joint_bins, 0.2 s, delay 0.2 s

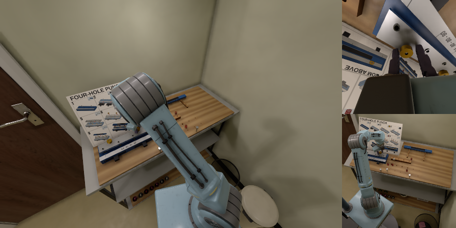R joints -49 37 -27 100 6 56 109, 505 264 82, 0 -1 -100, -93 37 0, 33. Torso joints 472. Head -12 45. Camera 20 168 642, 69 -14 -71, -20 -98 0

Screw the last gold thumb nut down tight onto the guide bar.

142 125 152 128 111 124 62 116 128 128 128
